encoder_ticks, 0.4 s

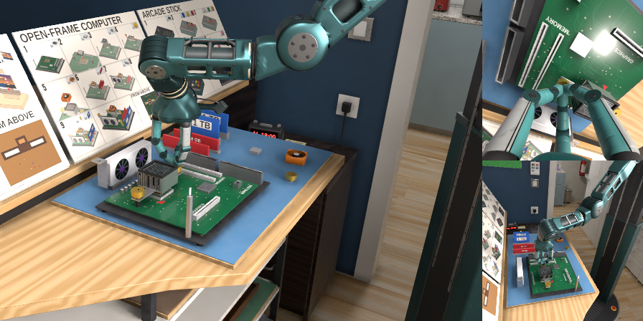R joints 4 36 51 -37 -103 -68, 533 -96 86, 0 0 -100, 49 87 0, 0, tips 0 -6 152, 6 3 152, -6 4 151. Torso joints 824. Base. Camera 478 946 563, -8 -91 -41, -100 5 7
2094,2454,2632,1630,873,1271,0,0,-6,152,6,3,152,-6,4,151,824,0,0,2048

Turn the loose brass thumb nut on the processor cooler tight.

2094,2458,2625,1631,872,1274,14,0,11,142,-15,-9,137,12,-8,138,825,0,0,2048
